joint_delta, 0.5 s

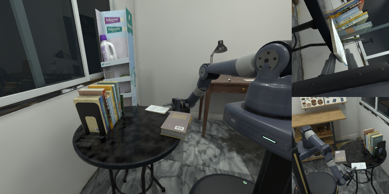R joints 95 107 31 -98 -97 -48, 231 -537 5, 100 9 0, 0 -2 100, 28. Torso joints 501. Base. Camera 589 306 390, -24 -92 -31, -96 26 -4

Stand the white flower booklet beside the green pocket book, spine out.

R494499504504504499472 B500500500
